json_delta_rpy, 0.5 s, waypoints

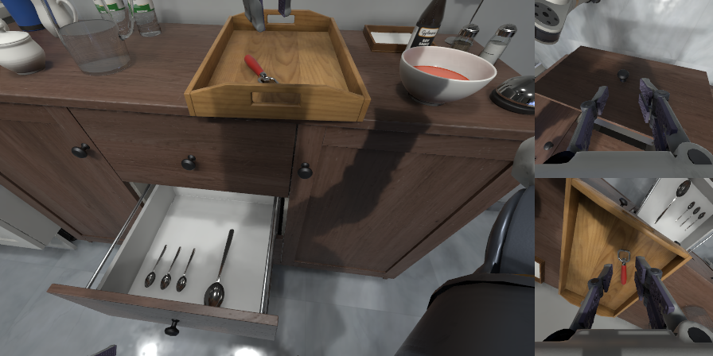R 452 -293 1016, 18 -21 -96, 22 96 -17, 36. L 321 161 561, 15 -56 -81, 66 67 -34, 50. Camera 141 -48 1098, 52 -40 -76, -61 -79 0

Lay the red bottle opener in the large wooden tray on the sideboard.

{"done": true}
